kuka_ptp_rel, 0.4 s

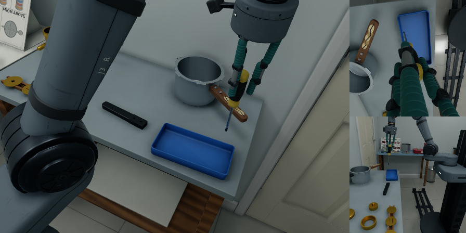R joints 6 26 20 79 -25 91 -6, 558 -217 258, 10 -2 -99, -80 -60 -7, 33. Torso joints 718. Base. Camera 66 -242 592, 68 23 -69, 41 -91 10

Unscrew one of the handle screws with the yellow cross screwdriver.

PTP_REL {A1 -7.76, A2 6.38, A3 2.54, A4 -6.19, A5 -0.10, A6 1.98, A7 46.31}
GRIP(0.0)
